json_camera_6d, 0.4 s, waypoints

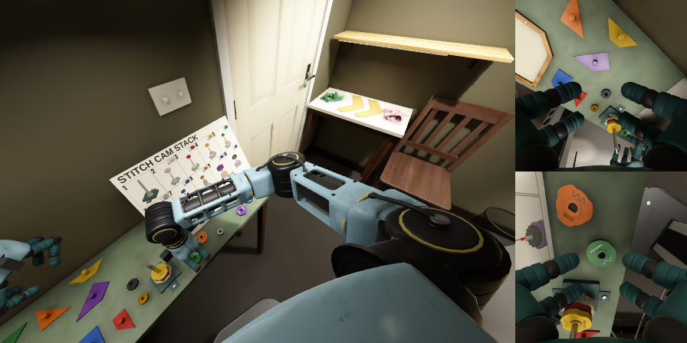R -206 260 536, 0 68 73, 84 40 -37, 40, tips 19 -28 112, 19 28 112, -19 28 112, -19 -28 112. L -475 234 379, 0 67 74, 2 -74 67, 36, tips 19 26 111, 19 -26 110, -19 -26 110, -19 26 111. Base. Camera 612, 0 -68 -74
{"right": {"position": [-0.206, 0.260, 0.536], "rotation": [0.546, -0.613, 0.571, 0.838, 0.400, -0.372], "gripper": 0.040, "thumb": [0.019, -0.028, 0.112], "index": [0.019, 0.028, 0.112], "middle": [-0.019, 0.028, 0.112], "ring": [-0.019, -0.028, 0.112]}, "left": {"position": [-0.475, 0.234, 0.379], "rotation": [-1.000, -0.012, 0.009, 0.015, -0.738, 0.675], "gripper": 0.036, "thumb": [0.019, 0.026, 0.111], "index": [0.019, -0.026, 0.110], "middle": [-0.019, -0.026, 0.110], "ring": [-0.019, 0.026, 0.111]}, "base": [0.000, 0.000, 0.000]}

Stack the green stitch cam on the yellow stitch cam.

{"right": {"position": [-0.206, 0.277, 0.556], "rotation": [0.515, -0.629, 0.583, 0.857, 0.384, -0.343], "gripper": 0.040, "thumb": [0.019, -0.028, 0.112], "index": [0.019, 0.028, 0.112], "middle": [-0.019, 0.028, 0.112], "ring": [-0.019, -0.029, 0.112]}, "left": {"position": [-0.474, 0.234, 0.379], "rotation": [-1.000, -0.013, 0.009, 0.015, -0.737, 0.675], "gripper": 0.036, "thumb": [0.019, 0.026, 0.110], "index": [0.019, -0.025, 0.110], "middle": [-0.019, -0.025, 0.110], "ring": [-0.019, 0.026, 0.111]}, "base": [0.000, 0.000, -0.001]}
